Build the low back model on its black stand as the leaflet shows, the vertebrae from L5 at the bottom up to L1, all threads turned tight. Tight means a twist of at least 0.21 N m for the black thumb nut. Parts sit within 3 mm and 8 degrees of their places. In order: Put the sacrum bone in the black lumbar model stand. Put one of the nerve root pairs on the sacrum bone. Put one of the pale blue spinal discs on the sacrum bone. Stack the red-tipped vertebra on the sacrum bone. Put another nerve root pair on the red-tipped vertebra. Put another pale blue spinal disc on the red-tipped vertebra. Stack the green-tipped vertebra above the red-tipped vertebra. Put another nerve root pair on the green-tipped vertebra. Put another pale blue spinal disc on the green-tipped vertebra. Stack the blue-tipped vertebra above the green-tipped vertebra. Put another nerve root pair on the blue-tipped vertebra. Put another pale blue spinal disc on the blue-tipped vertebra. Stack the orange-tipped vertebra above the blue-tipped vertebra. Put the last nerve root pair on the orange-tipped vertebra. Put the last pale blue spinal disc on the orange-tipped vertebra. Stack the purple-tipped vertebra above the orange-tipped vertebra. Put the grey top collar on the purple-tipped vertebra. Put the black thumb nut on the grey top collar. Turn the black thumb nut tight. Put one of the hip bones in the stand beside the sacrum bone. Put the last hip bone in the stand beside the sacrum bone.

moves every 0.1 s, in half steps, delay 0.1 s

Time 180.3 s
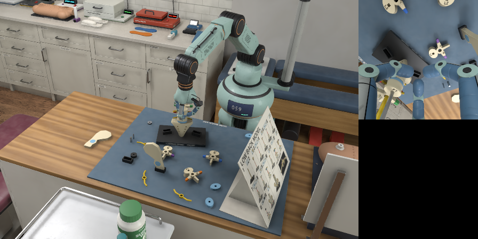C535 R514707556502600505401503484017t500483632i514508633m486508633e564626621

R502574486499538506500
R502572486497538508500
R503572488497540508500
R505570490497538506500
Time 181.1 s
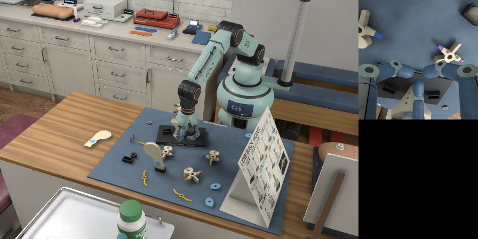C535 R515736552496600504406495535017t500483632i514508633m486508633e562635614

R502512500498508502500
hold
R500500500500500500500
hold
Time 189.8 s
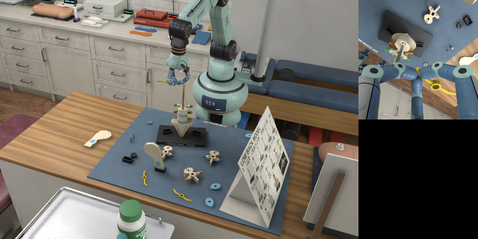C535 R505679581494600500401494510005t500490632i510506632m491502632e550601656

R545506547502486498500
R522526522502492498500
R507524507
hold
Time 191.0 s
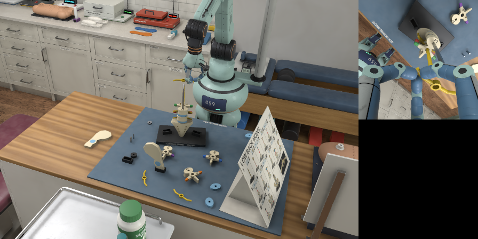C535 R522684591497600507400497493005t500490632i510506632m491502632e557597663

R500530500
R500520500
R500510500
R500504500
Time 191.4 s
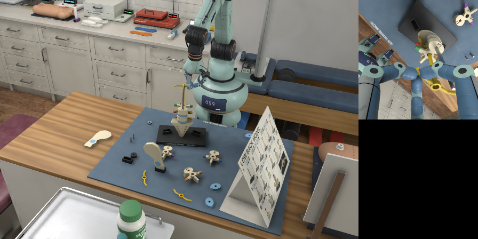C535 R522691591497600508400498493005t500490632i510506632m491502632e556598660

hold
hold
R500514502499498508500
R500528502500498516500i495497497m503501498
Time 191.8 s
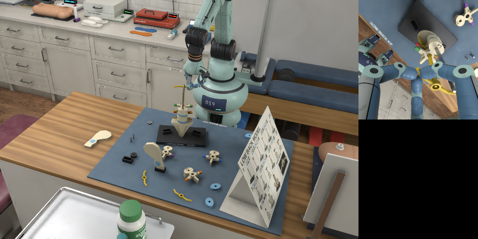C535 R522691591497600508400497493005t500490632i510506632m491502632e556598660

R502532500501500526500i496498498
R502530500503500530500
R502526500502500520500t500501499
R500526500
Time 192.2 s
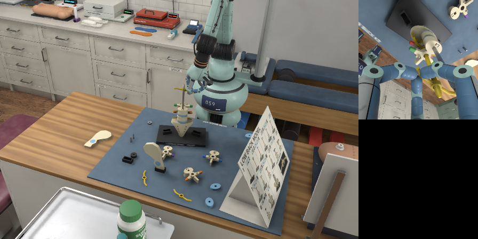C535 R522698591479597509403479492005t500490632i510506632m492502632e558598659

R500542500m502501500
R498560500i497497499
R498562498i498498499m501501500
R500558500
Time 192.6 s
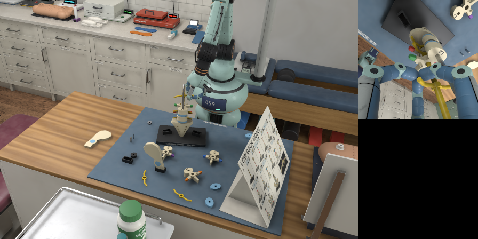C535 R522707591478597509403478492002t500490631i507504631m493503631e558599656

R500540502t500503501i497498501m503499501
hold
R500502500t500504501i497498501m504499501
Rt500501500i499500499m501500499
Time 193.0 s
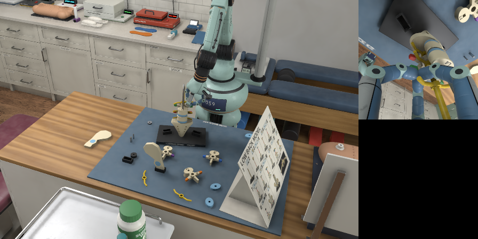C535 R522714591478597509403478492000t500491633i507504633m493503633e556601652

R500502500t500501499i498499498m502499498
R500510500t500498499i501500498m499501498
R500514500t500501499i499499499m502499499
R500510500t500504499i496498498m504498498
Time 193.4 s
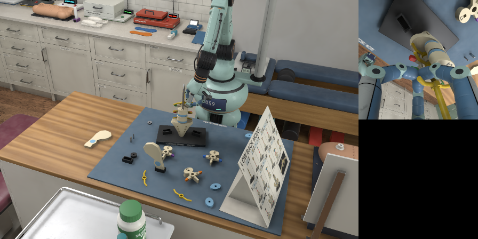C535 R522715591478597509403478492002t500491633i507504633m493504633e556601651

Rt500503499i496498498m504498498
Rt500499499i500500499m500500498
Rt500494499i505502499m496502499
Rt500492500i507504500m493504500
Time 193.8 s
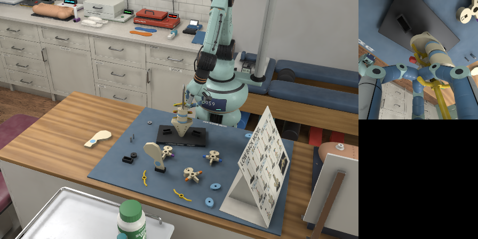C535 R522716591478597509403478492001t500491632i507504632m493504633e556602651

hold
hold
hold
hold
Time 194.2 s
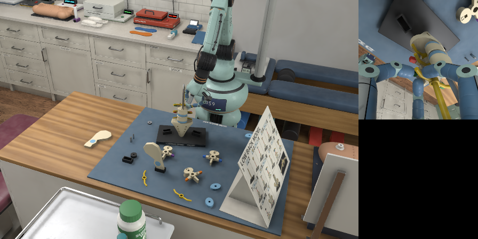C535 R522716591478597509403478492016t500484632i514508633m486508633e556602651

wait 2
R506480499
R510460497
R513452495
R511458495
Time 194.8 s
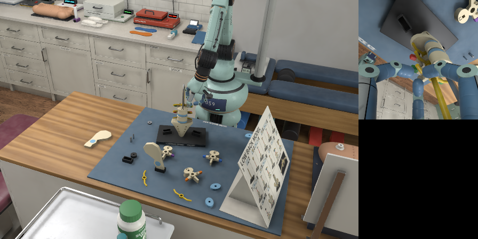C535 R523712590478597509403478492016t500484633i514508633m486508633e557601653

R506474497
hold
hold
hold
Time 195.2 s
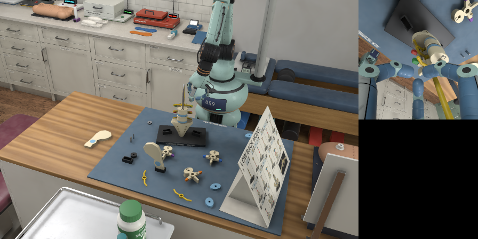C535 R524706590478597509403478492016t500484633i514508633m486508633e558599655

Rt500497502i503501502m498502502
Rt500484511i514508511m486508511
Rt500463516i535520517m465520517
Rt500447512i545526512m455526512
Rt500453503i540523503m460523503
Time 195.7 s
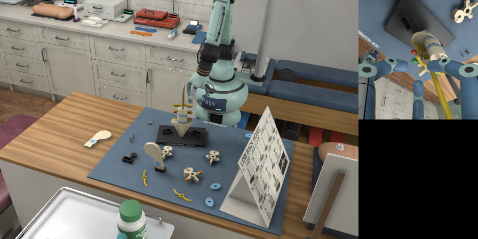C535 R524706590478597509403478492050t500467644i528516644m472516645e558599655

Rt500471497i526515497m474515496
Ri513508497
Rm494503498
hold
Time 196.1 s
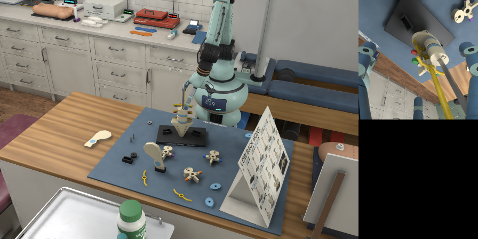C535 R524706590478597509403478492142t500419647i569540647m431540647e558599655

Rt500499500
R504502500500496500500t500512500i490494499m511494500
R514508502500492498500t500513500i490494500
R526516503502484496500t500511500i491495500m510495500
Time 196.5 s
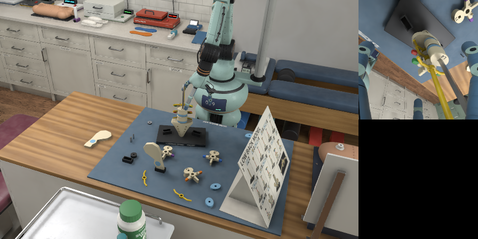C535 R525706590478597509403478491142t500421647i568539647m432539647e559599655

R540526504503476494500t500507500i491495500m509495500
R549532507503470494500t500505500i491494500m510494500
R557534510503464492500t500505500i491495500m510494500
R563536513503460490500t500506500i491495500m510494500
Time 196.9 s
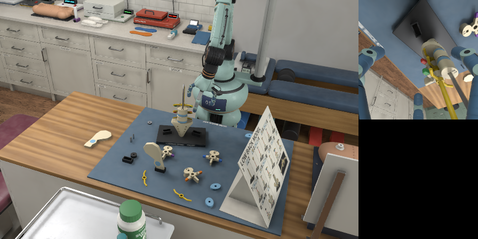C535 R533711591479598507405482475112t500435647i555532647m446531647e560599655

R565538515503460490500t500507500i490495500m510494500
R563538515503460492500t500508500i491494500m510494500
R563536515503458492500t500508500i491494500m504498500
R563536515503458490500t500508500i496498500m504498500
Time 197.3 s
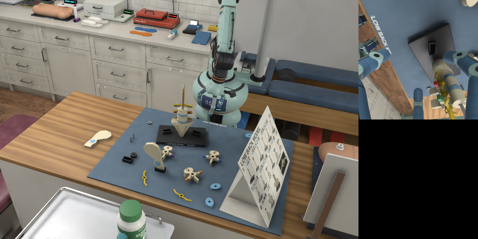C535 R547719594483599504416488447089t500443647i544525647m458524647e564599655

R567536513503458490500t500508500i496498500m503498500
R565534511503458490500t500509500
R565534509503456492500t500501500i493496499m506496499
R566534505503454492500t500504500i499499500m501500500
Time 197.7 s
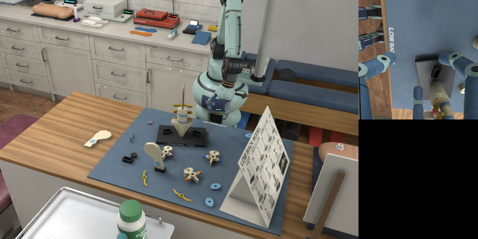C535 R561727596489599502437494423075t500453647i539522647m462522647e567600653

R568536501503454492500
R567534497501456492500i502501500
R567534493501458492500
R567532491501458492500
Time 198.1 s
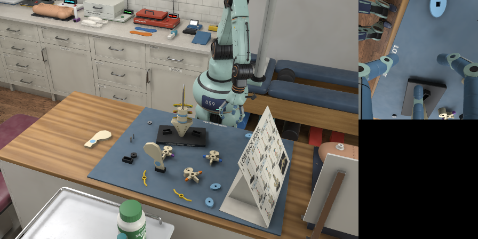C535 R575735597493600500466498406070t500457647i537521647m463522647e572602648

R568532489501458492500
R563532493501460494500
R557528496501466494500
R544522499501472494500
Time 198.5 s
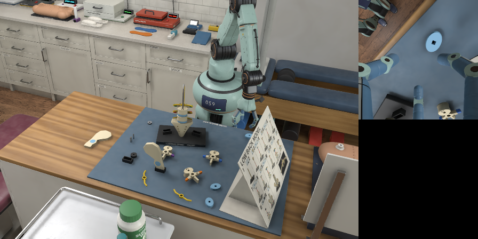C535 R590742595497600500497500400070t500457647i537521647m463522647e578607641

R532516499500480496500
R520510500500488498500
R510504499
hold
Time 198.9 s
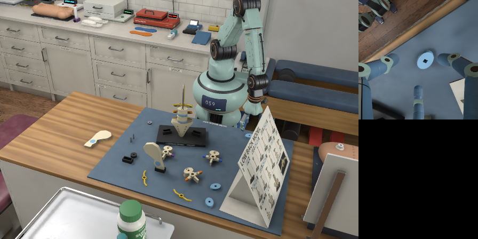C535 R597745595499600500513500401070t500457647i537521647m463522647e582609638

hold
hold
R500516502500498500500
R500532504
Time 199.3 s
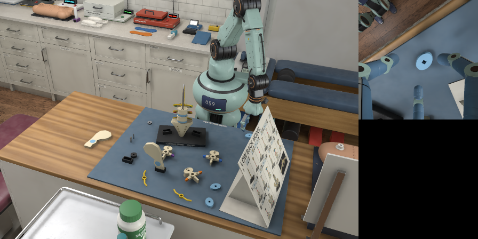C535 R598746594500600500513500401070t500457647i537521647m463522647e582609638

R500538504
R500536502
R500532502
R500526500498498500500
